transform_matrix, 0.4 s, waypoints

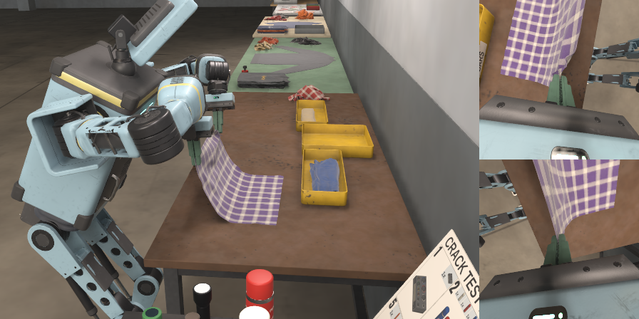R 344 -130 187, 8 1 -100, 100 0 8, 2. L 353 193 172, 8 -49 -87, -100 0 -9, 2. Base. Camera 633 -1402 701, -12 92 -37, 99 12 -1
right matrix: -0.001 0.996 0.084 0.344 1.000 0.001 0.007 -0.130 0.007 0.084 -0.996 0.187; gripper: 0.002
left matrix: -0.049 -0.996 0.078 0.353 -0.869 0.004 -0.494 0.193 0.492 -0.092 -0.866 0.172; gripper: 0.002
base: 0.000 0.000 0.000

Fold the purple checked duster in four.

right matrix: 0.000 1.000 0.027 0.323 1.000 0.000 0.006 -0.130 0.006 0.027 -1.000 0.162; gripper: 0.000
left matrix: -0.022 -0.999 0.032 0.333 -0.869 0.003 -0.494 0.193 0.494 -0.039 -0.869 0.148; gripper: 0.000
